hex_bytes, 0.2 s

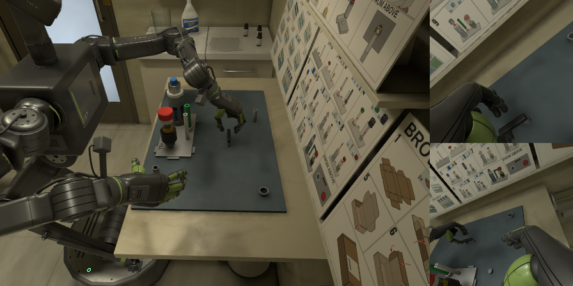R -136 494 459, 1 45 89, 96 25 -13, 96, tips 15 -12 123, 21 106 124, 4 106 125, -13 107 122, -28 104 102. L 47 606 749, 0 100 0, -100 0 4, 32, tips 15 -23 124, 23 -70 126, 6 -70 125, -10 -40 66, -22 -39 60. Base. Camera 674, 0 67 74, 100 0 0

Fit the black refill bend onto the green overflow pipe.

80080080080080080000080080080080080080080080080080080080080080080080C80684E800800800B8F7FE7BF80D7FB8487FC8008457FC800800800800800800800800800
